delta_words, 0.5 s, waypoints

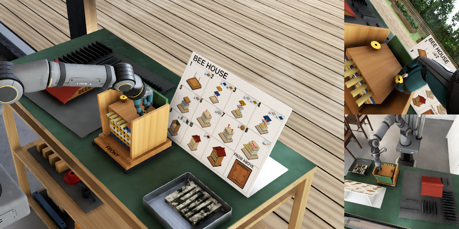R -81 958 1279, -1 100 0, 57 0 82, 8, tips 7 24 104, 15 53 105, 5 37 54. Base. Camera 1131, 0 60 80, 100 -1 0

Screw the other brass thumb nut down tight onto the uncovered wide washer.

R away 1 cw 15 close 8t511521493i501483494m500501499 B500500500
